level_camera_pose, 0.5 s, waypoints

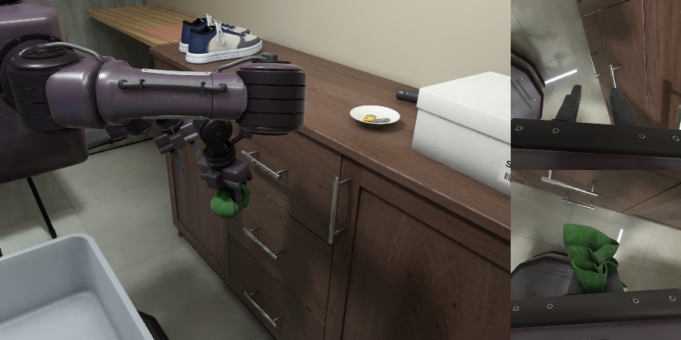R -53 561 860, 17 98 11, 81 -7 -58, 18. L -176 575 1083, 33 94 8, 92 -34 22, 40. Base. Camera 1256, 0 48 88, 100 0 0
R487640465517598511581493442018 L456644521533594508592466522040 B500500500

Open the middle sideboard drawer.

R487649465517598511580493441010 L456652521534594509591465522040
